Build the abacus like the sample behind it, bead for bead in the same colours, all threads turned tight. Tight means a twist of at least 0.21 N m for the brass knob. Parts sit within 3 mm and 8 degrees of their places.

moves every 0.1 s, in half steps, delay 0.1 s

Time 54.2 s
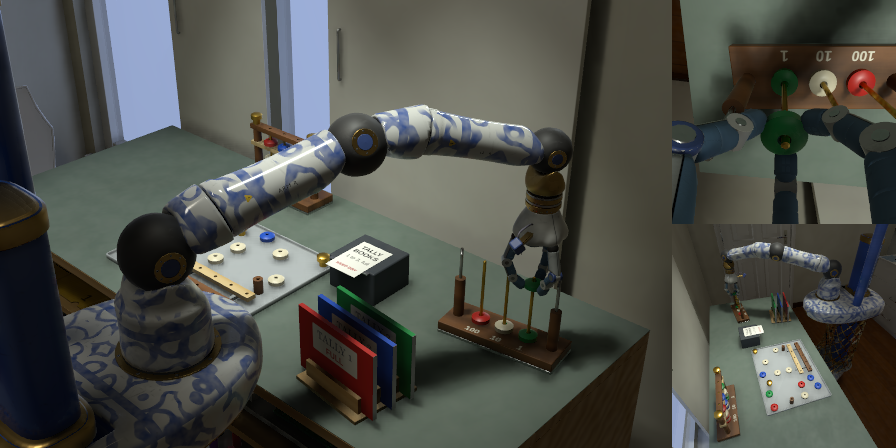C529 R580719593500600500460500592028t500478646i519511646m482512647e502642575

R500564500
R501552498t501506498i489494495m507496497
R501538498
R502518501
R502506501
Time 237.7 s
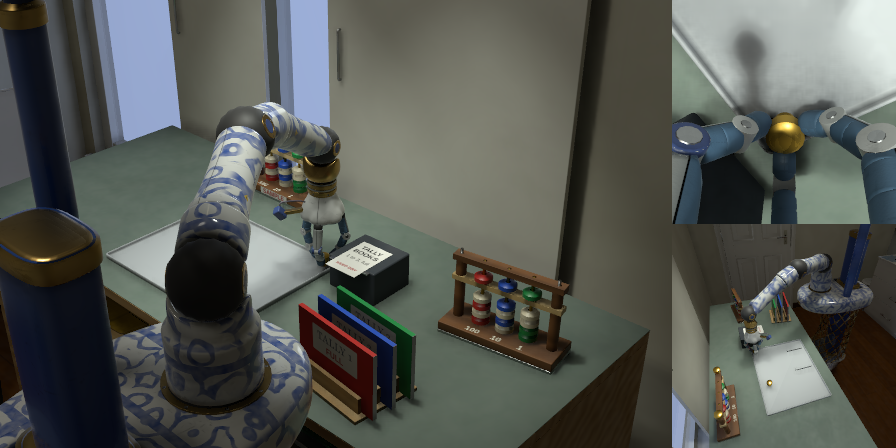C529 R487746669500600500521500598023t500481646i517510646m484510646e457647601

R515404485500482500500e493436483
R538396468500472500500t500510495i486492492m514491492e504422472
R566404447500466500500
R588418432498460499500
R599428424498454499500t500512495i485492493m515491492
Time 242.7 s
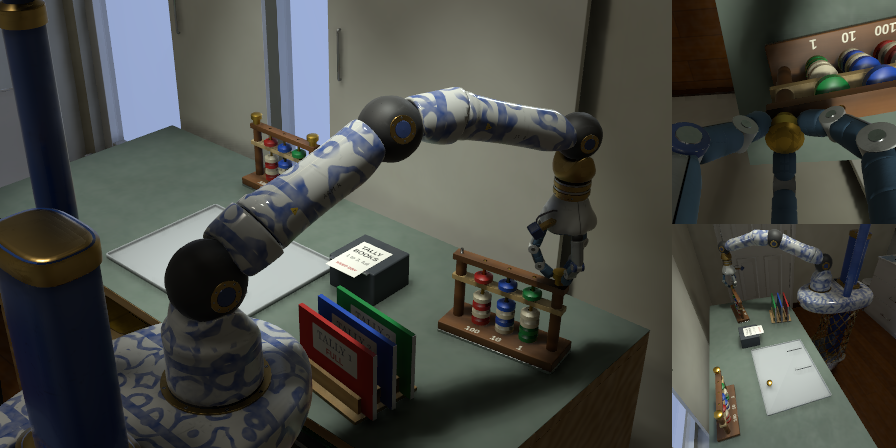C529 R590708586500600500500500600022t500481646i518509646m484509646e513630562

R501502503500616500500i482492491m515490491
R503502504500616500500
R504502502500618500500t500514493m516490491
R504502502502618501500
R504502502502618501500
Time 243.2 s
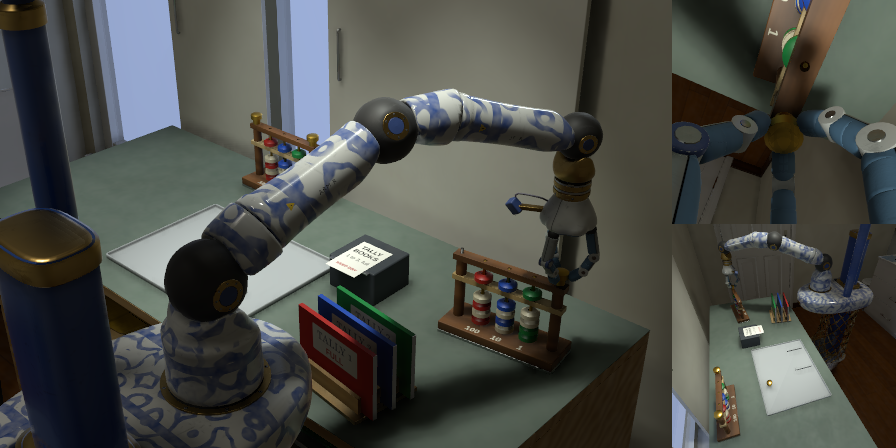C529 R590708586500600500586500552022t500481646i517509646m484509646e512632565

R502504501500618500500t500516493i482492491m517490490e496512516
R502504501500616500500t500516492i481492490m518490489
R504502502500618500500
R504502500500616500500i482491490
R504502500500618500500m519490489e495514513
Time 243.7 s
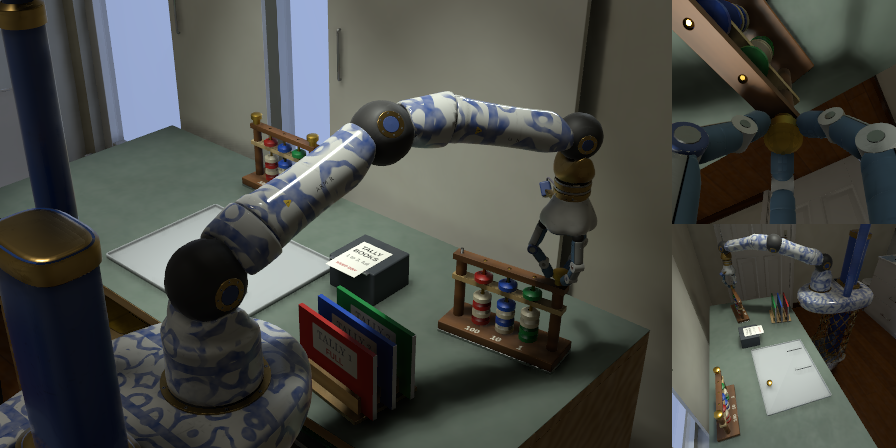C529 R589708586500600500588500452022t500481646i516509645m483508646e511635568

R503502499500616500500
R503502499500618500500
R503502499500618500500
R503502499500620500500t500517492i482490490m521490489
R503502499500618500500
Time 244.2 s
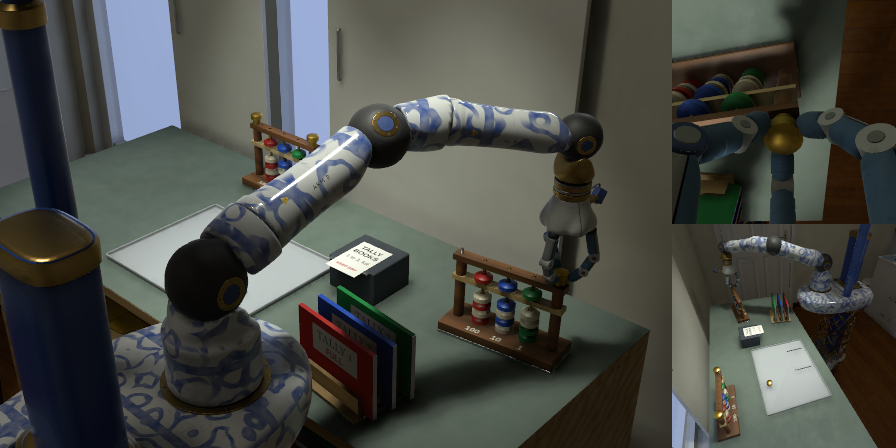C529 R589708586499600500504500400022t500481646i516510645m483508646e510637571

R503502499500618500500e495514513
R503502499500618500500
R503502499500614500500
R503502499500602500500
R503502499500582500500t500515493i482489490m519489489
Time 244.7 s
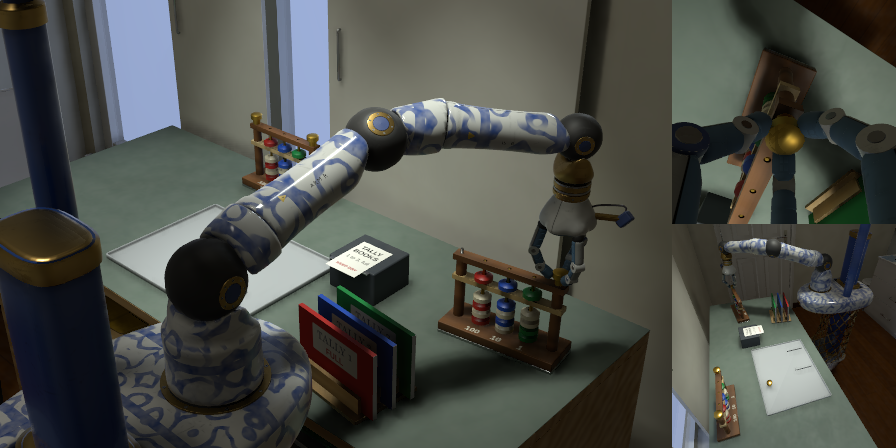C529 R589708587500600500424500436022t500482646i516510645m483509646e509639573

R501502498500550500500
hold
Rt500514494i483490491
Ri484490491m518490490
R500500500
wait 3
R500500500
hold
hold
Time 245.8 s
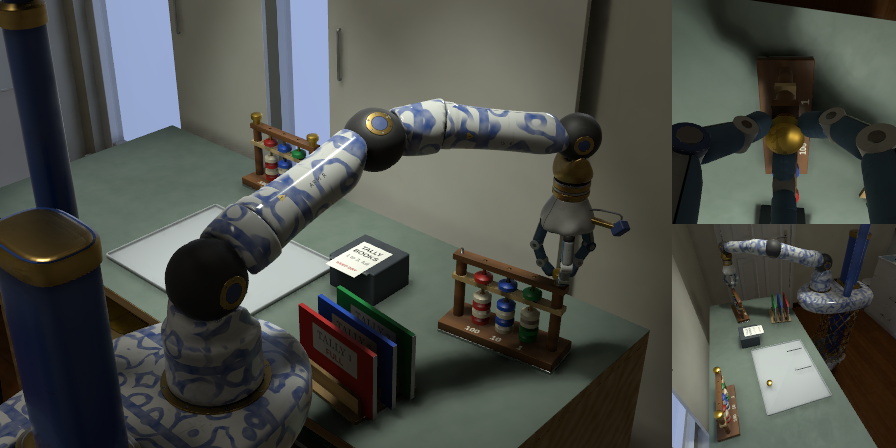C529 R589708587500600500408500461022t500482646i517510646m483509646e509640574

hold
Rt500513494i484490492
R501502498500498500500t500506497i492495497m509495496
R503502499500492500500t500499500i499500500m500500501
R503502499500468500500i501500500m499501500
R503504499500440500500t500498500i502500500m499501500
R503502499500412500500t500498500i502500500m499501499
R501498498498394499500t500497500i503501499m498501499
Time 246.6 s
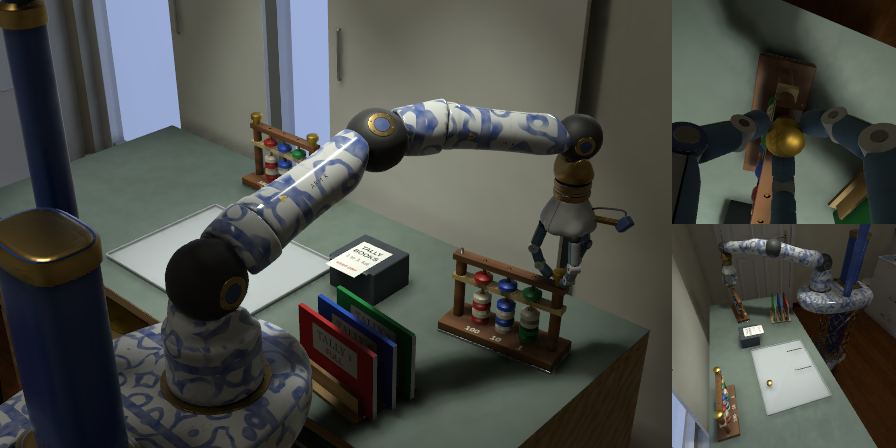C529 R589709587500600500424500435027t500480646i518511646m481511647e509639573

R500498500501386498500t500494500i505503500m495503499
R499500502501384498500t500494500m495504499e500492496
R500498500500384500500m497503500
R500498500498384499500m499501501
R500498500501384498500
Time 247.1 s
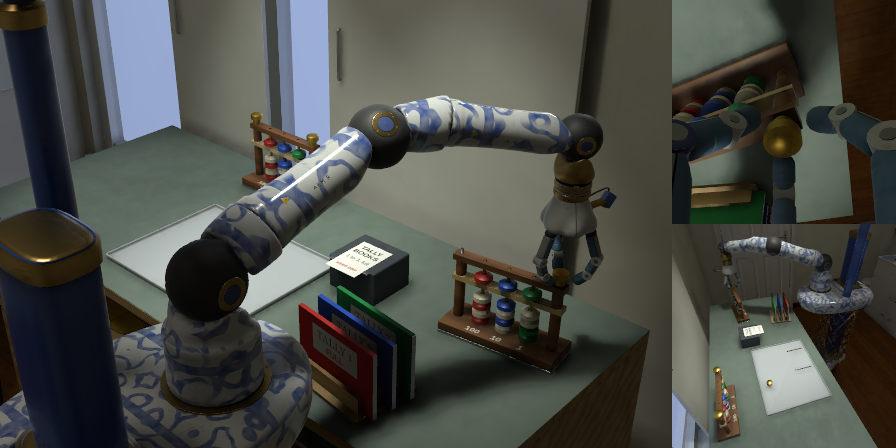C529 R590709586500600500525500403039t500473646i523514646m475514646e510637570

R499500502500386500500
R500498500500386500500
R500498500500386500500e504494493
R498498499500384500500
R499500502500386500500
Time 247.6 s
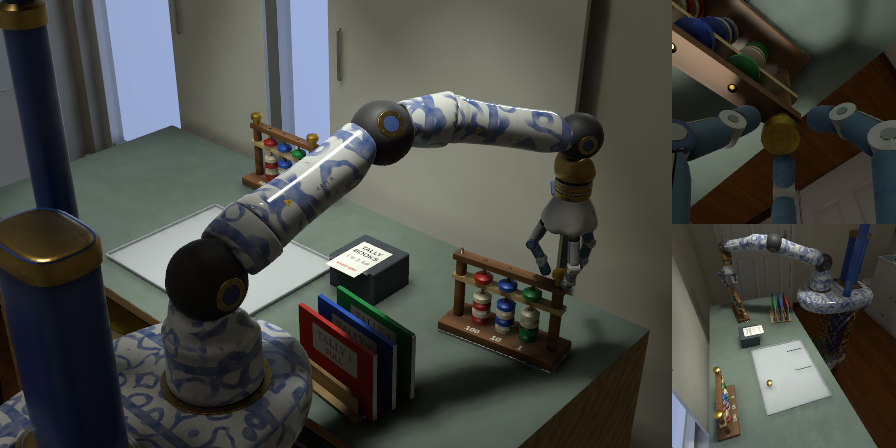C529 R590708587500600500596500472039t500472646i523514646m476514647e511634568

R500500500501386498500
R501498498501384498500
R498498499500384500500
R500498500500386500500
R500498500500384500500e505496491
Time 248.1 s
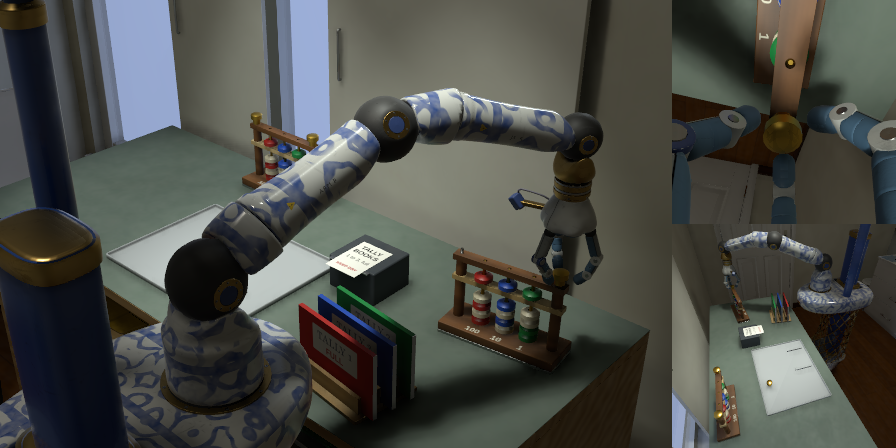C529 R590708587500600500573500568039t500472646i523514646m476514647e513631564

R500498500498386499500
R500500500498384499500
R500500500501384498500
R500498500500386500500
R500498500500386500500
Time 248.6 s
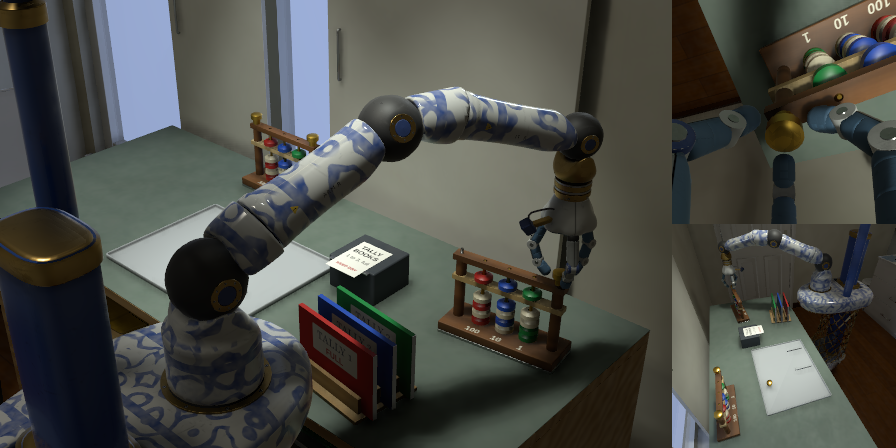C529 R590708586500600500489500599039t500472646i523514646m476514647e513630561

R500500500500386500500
R498500499501384498500
R498498499501386498500e503494490
R500498500500388500500
R500498500500400500500
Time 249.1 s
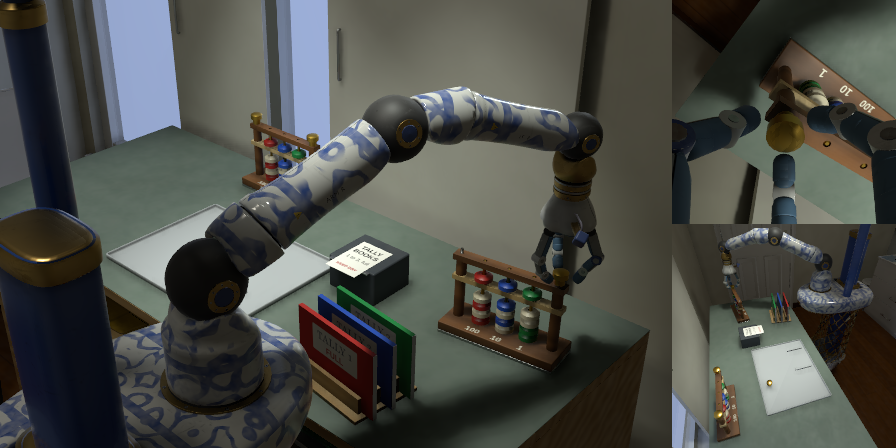C529 R590708587500600500406500534039t500472646i523514646m476514647e515629557

R500498500500420500500
R499498502501452498500
R500500500
R501500498500498500500
hold
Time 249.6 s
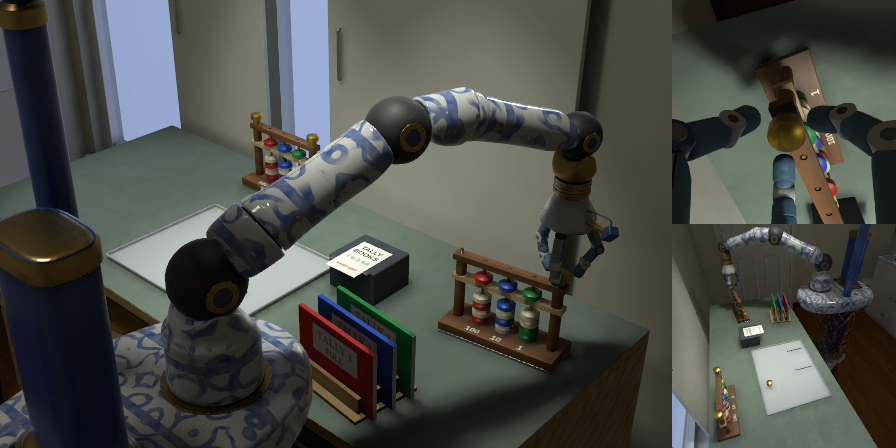C529 R590708587500600500400500496039t500472646i523514646m476514647e516628555

R500500500
Rt500502501i499499501m503498500
R498500499500502500500t500507501i497498501m505497500
R498500499500504500500t500504500
R498500499500506500500t500506500i495497500m505497500
R500500500500512500500t500504500i495497500m505497500
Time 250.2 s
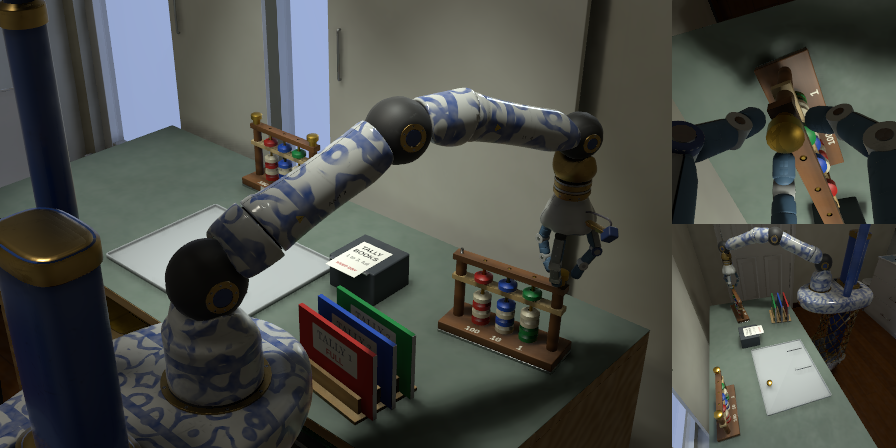C529 R590708586500600500400500498031t500477647i521512647m480512647e516628555

R500500500500536500500t500505499i495497498m505497498
R500500500500564500500t500510496i488493494m512493494
R500498500500592500500
R500498500500612500500i489495495m510493495
R500498500500620500500i488495494m510492494
